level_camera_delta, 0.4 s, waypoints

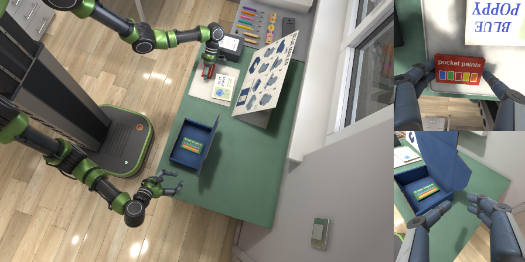R -48 1070 105, 78 53 32, 49 -20 -85, 27, tips 0 -23 146, 12 22 147, -12 22 147. L 102 1213 716, 0 100 0, -28 0 -96, 89, tips 0 53 146, 12 -53 146, -12 -53 147. Base. Camera 1995, 3 96 29, 100 -3 0

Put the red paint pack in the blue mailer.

R500500500500500500501t500499500i500500500m500500500 L499503499500500500496t500496500i500503500m500504500 B500500500
